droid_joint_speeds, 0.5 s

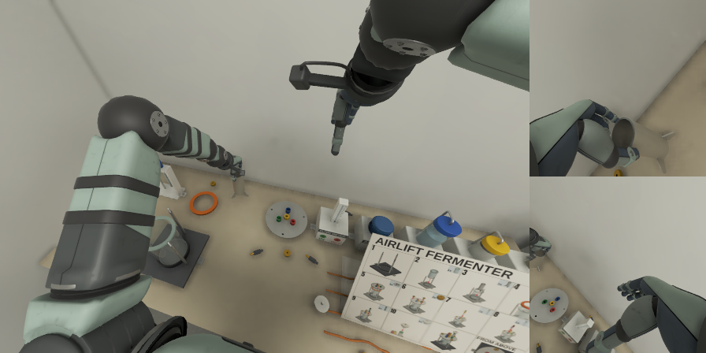R joints 158 8 68 88 74 -31 -12, 459 -22 512, 0 0 -100, 100 0 0, 81, tips 13 -10 103, 18 89 104, 3 90 105, -11 90 102. L joints 124 15 1 89 0 2 -15, 619 281 152, 0 0 -100, -100 1 0, 27, tips 12 -11 104, 13 -64 105, 5 -37 55, -8 -34 49. Torso joints 744. Base. Camera 134 24 717, 65 19 -73, 28 -96 0

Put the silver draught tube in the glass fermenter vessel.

[0.00, -0.01, 0.00, -0.01, 0.00, 0.00, 0.00, 0.00, 0.000, 0.000, 0.000, 0.000, 0.000, 0.000, 0.000, 0.000, 0.000, 0.000, 0.000, 0.000, 0.56, -0.03, -0.06, 0.12, 0.08, -0.43, 0.02, 0.84, 0.003, 0.001, 0.000, 0.000, 0.000, 0.000, 0.000, -0.002, -0.003, 0.000, -0.002, -0.003, 0.000, 0.000, 0.000, 0.000]
